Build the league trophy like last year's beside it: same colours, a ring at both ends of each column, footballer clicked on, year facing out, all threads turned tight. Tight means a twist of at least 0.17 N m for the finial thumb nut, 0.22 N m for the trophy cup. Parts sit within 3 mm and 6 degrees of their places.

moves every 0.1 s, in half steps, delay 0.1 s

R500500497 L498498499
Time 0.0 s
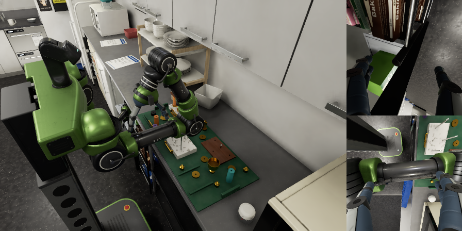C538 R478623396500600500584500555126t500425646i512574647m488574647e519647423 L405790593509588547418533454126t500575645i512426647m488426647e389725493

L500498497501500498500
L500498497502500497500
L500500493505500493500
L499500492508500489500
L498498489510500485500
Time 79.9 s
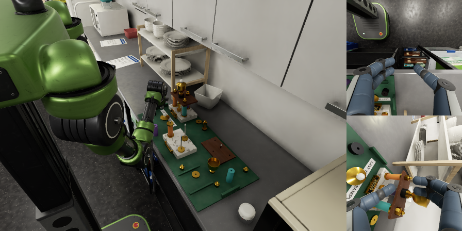C538 R483665507505541591489409541033t500475630i512524631m488524631e464651381 L407676514500600500461500592040t500529645i512472646m488472647e403663423

R431530501481424440500
R436534494478424441500
R440540488475424441500
R448544481473426445500
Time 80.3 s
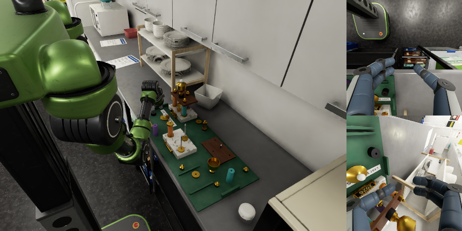C538 R471671507482554583443426536033t500475630i512524631m488524631e461650384 L407676514500600500461500592040t500529645i512472646m488472647e403663423

R453548472470426445500
R462548466467428445500
R470548462466428444500
R478546458463428445500
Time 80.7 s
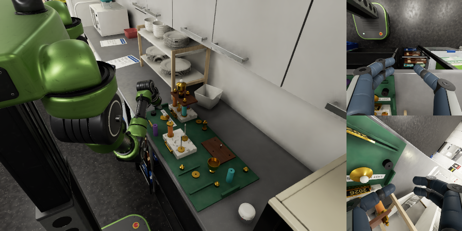C538 R464680502472574561412455515033t500475630i512524631m488524631e459649386 L407676514500600500461500592040t500529645i512472646m488472647e403663423

R486544454459428447500
R493540451456430447500
R503536451453432448500
R510530451452434450500
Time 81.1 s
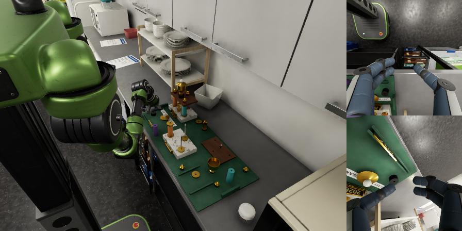C538 R463688494479593530403484484033t500474630i512524631m488524631e456647389 L407676514500600500461500592040t500529645i512472646m488472647e403663423

R514524451453438452500
R516518460462452464500
R512512472472466473500
R507506483484482484500
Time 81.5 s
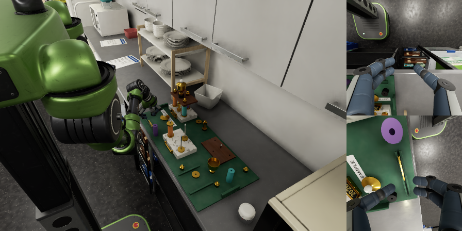C538 R465691487495600505409498458033t500474630i512524631m488524631e454645391 L407676514500600500461500592040t500529645i512472646m488472647e403663423

hold
hold
hold
R500500497
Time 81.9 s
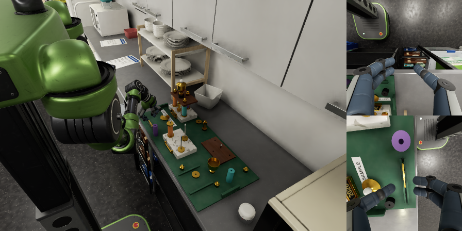C538 R466692486500600500411500454033t500474630i512524631m488524631e454645391 L407676514500600500461500592040t500529645i512472646m488472647e403663423

hold
Rt500498502i500502502m500501502
Rt500487510i500512510m500512510
Rt500469516i500530516m500530516
Rt500458514i500538514m500538514
Rt500465506i500533506m500533506
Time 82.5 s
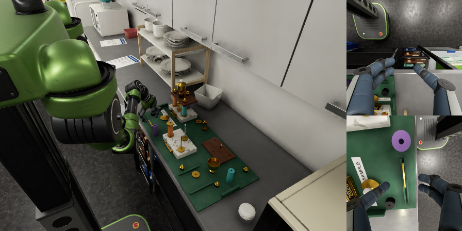C538 R466692486500600500411500454087t500447646i512551647m488551647e454645391 L407676514500600500461500592040t500529645i512472646m488472647e403663423

Ri500519501m500519501
Rt500491499i500512499m500512499
Rt500496499
hold
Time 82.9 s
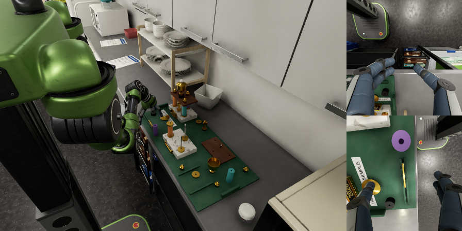C538 R466692486500600500411500454126t500425646i512574647m488574647e454645391 L407676514500600500461500592040t500529645i512472646m488472647e403663423

Rt500509500i500491500m500491500
Rt500512500i500488500m500488500
Rt500511499i500489499
Rt500510499i500490499m500491499
Rt500511500i500489500m500490500
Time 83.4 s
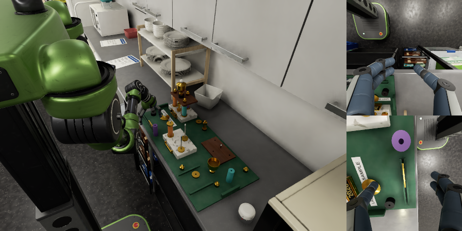C538 R466692486500600500411500454105t500438645i512560647m488561647e454645391 L407676514500600500461500592040t500529645i512472646m488472647e403663423

Rt500513500i500488500m500490499
Rt500513500i500488500m500489500
Rt500512500i500488500m500489500
Rt500512500i500488500m500488500
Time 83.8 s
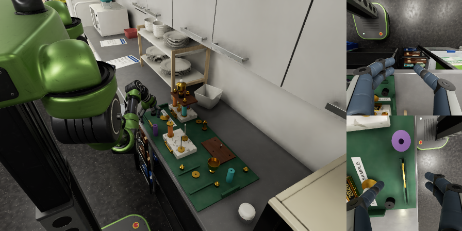C538 R466692486500600500411500454080t500452645i512548647m488550647e454645391 L407676514500600500461500592040t500529645i512472646m488472647e403663423

Rt500512500i500488500m500488500
Rt500512500i500488500m500488500
Rt500512500i500488500m500488500
Rt500512500i500488500m500488500
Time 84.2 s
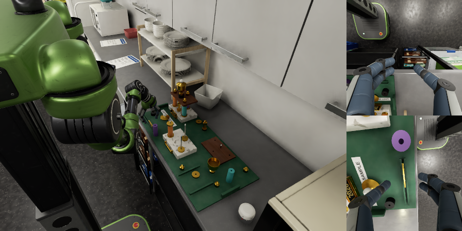C538 R466692486500600500411500454049t500467646i512532647m488534647e454645391 L407676514500600500461500592040t500529645i512472646m488472647e403663423

Rt500512500i500488500m500488500
Rt500512500i500488500m500488500
Rt500505500i500495500m500488500
Rt500505500i500494500m500494500
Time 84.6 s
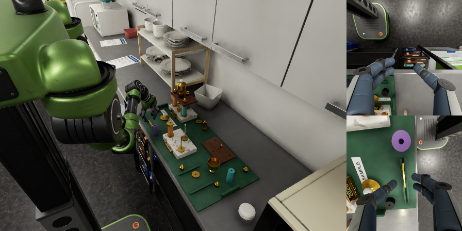C538 R466692486500600500411500454024t500480646i512520647m488522647e454645391 L407676514500600500461500592040t500529645i512472646m488472647e403663423

Rt500501500i500499500
Rt500507498i500494498m500497498
Rt500502500i500498500m500498500
Rt500506498i500495499m500495499
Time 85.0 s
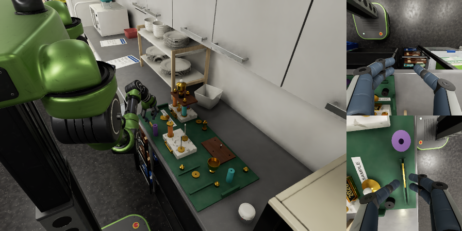C538 R466692486500600500411500454014t500485645i512515646m488516646e454645391 L407676514500600500461500592040t500529645i512472646m488472647e403663423

Rt500509497i500493498m500492498
R500512497t500498500i500501500m500500501
R501536496t500495502m500502501
R501550496502498501500
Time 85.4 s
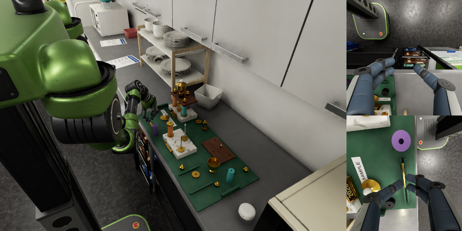C538 R466693486500600500411500454007t500488644i512513645m488513646e454645391 L407676514500600500461500592040t500529645i512472646m488472647e403663423

R501548496i500502501
R500532497
R500516497500500500500
hold
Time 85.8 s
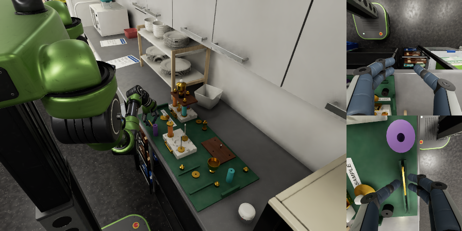C538 R467701486500600500412500453015t500483646i512516647m488515647e454646391 L407676514500600500461500592040t500529645i512472646m488472647e403663423

hold
hold
Rt500505500i500496500m500496500
Ri500495500m500495500
Rt500506500i500495500m500495500
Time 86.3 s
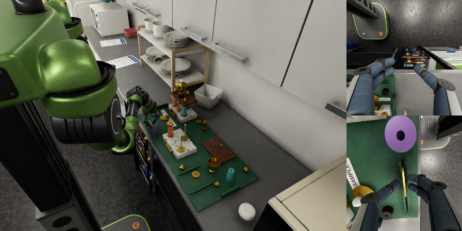C538 R467701486500600500412500453009t500486646i512513647m488513647e454645391 L407676514500600500461500592040t500529645i512472646m488472647e403663423

Rt500506500i500495500m500495500
Rt500506500i500495500m500495500
Rt500505500i500495500m500495500
Rt500502499i500499499m500498499
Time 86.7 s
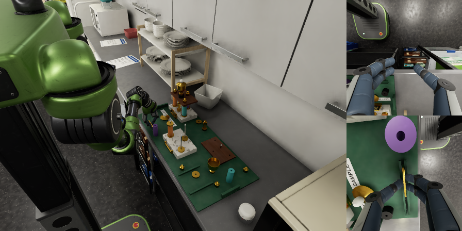C538 R467701486500600500412500453001t500491646i512509647m488509647e454645391 L407676514500600500461500592040t500529645i512472646m488472647e403663423

Rt500505497i500497498m500496498
Rt500508496i500494497m500494497
Rt500510495i500493497m500493496
R498496496t500509496m500493497
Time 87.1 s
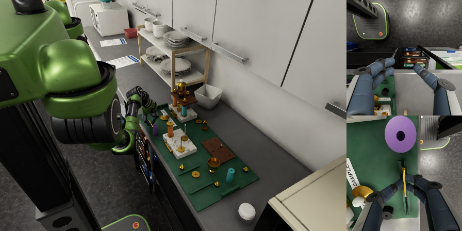C538 R467701486500600500412500453000t500492645i512509646m488508647e454645391 L407676514500600500461500592040t500529645i512472646m488472647e403663423

R498486496m500493497
R500472497
R500446497
R501422496
